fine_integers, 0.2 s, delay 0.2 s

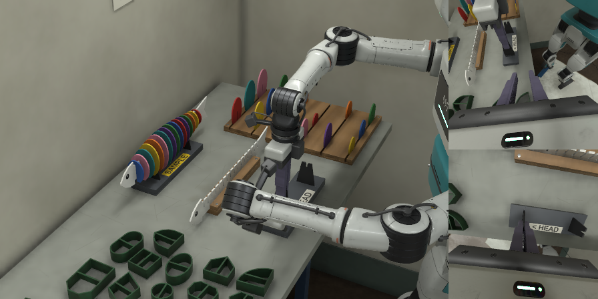R 497 -25 945, 0 -1 -100, -42 -91 1, 3. L 516 170 1011, -29 -65 -71, -91 40 0, 30. Base. Camera 563 1424 2007, 4 -84 -54, -100 -5 0
49697,-2467,94516,30626,-6699,30,334,51618,17027,101145,13238,-20326,5489,3009,0,0,0

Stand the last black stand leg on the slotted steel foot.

49760,-2507,93651,30620,-6706,34,34,51615,17034,101165,13236,-20327,5489,3009,-10,4,0
